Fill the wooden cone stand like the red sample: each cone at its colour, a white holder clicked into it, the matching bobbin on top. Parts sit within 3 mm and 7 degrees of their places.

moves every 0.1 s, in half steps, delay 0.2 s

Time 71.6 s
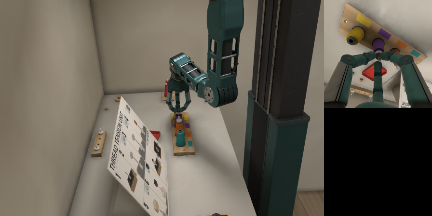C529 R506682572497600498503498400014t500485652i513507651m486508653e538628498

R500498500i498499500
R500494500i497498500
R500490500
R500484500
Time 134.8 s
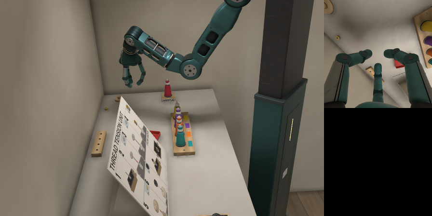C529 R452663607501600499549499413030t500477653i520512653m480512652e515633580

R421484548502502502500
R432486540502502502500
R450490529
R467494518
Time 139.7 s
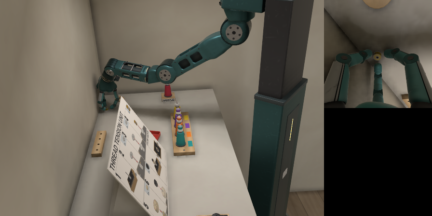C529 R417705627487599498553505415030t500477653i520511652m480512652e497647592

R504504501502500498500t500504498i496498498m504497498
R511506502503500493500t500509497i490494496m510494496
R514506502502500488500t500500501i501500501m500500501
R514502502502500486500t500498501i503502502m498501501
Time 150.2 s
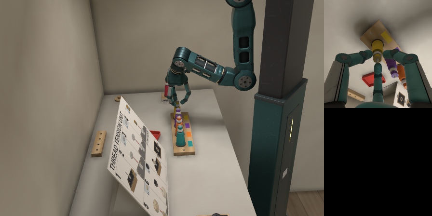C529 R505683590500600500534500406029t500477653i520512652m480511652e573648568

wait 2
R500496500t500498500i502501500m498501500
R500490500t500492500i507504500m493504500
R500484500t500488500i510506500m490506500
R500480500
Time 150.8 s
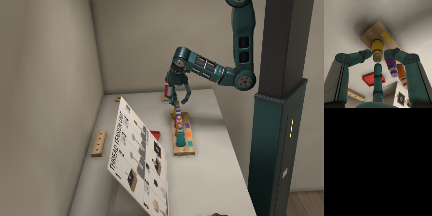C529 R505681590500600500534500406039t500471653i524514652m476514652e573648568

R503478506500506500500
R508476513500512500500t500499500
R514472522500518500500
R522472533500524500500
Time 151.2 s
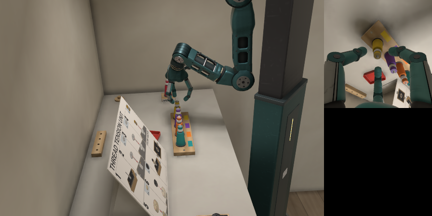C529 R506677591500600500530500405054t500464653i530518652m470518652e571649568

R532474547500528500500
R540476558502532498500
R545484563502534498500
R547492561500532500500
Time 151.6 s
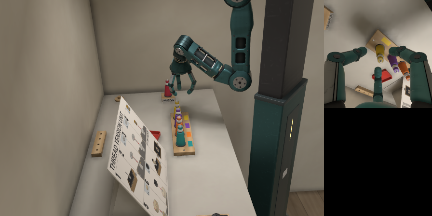C529 R514671602500600500508500400054t500464653i531518652m469518652e569649567

R541496552500528500500
R535498541502524498500
R525498530502516498500
R515500520502510500500
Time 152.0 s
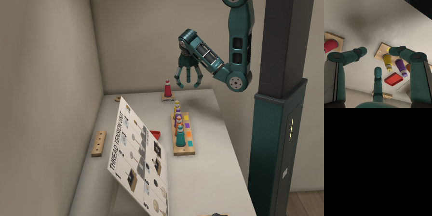C529 R522670612500600499488499401054t500464653i531518652m469518652e568649566

R506500509
hold
hold
hold
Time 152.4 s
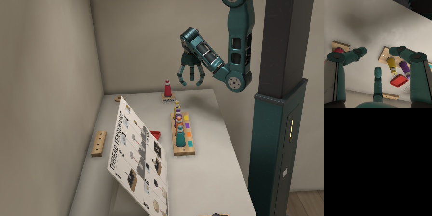C529 R523670614500600500485500401054t500464653i531518652m469518652e567649566

hold
hold
hold
hold
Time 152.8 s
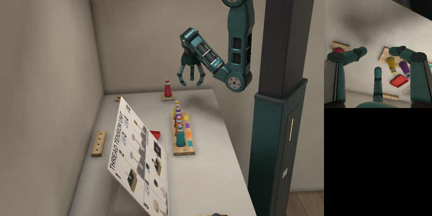C529 R523670614500600500485500401054t500464653i531518652m469518652e567649566

hold
hold
hold
hold
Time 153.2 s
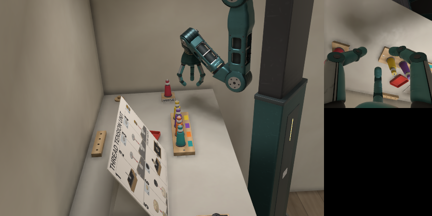C529 R523670613500600500485500401054t500464653i531518652m469518652e567649566

done
